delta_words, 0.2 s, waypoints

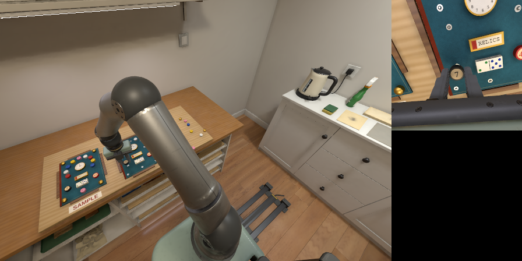R -361 639 401, -1 100 0, 91 1 42, 25. Base. Camera 700, 0 72 70, 100 0 0

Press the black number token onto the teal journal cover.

R right 1 down 8 close 24
